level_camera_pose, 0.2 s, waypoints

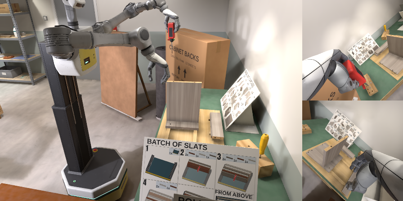R 16 400 1024, -17 99 4, 99 17 -4, 39, tips 14 23 134, 24 79 135, 7 78 135, -12 79 131. L 140 252 1593, 0 100 -4, -93 1 38, 35, tips 14 -24 134, 25 -75 135, 7 -75 135, -11 -65 130. Base. Camera 1509, -1 45 89, 100 3 0
R504600506483599504599517496039t500500500i500500500m500500500r500500500 L535563648500600496407501538035t500500500i500500500m500500500r500500500 B500500500

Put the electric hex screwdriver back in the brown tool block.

Ri500501500 L535563649500600496407501538020t500449477i496535485m499518494r501500500 B513499485
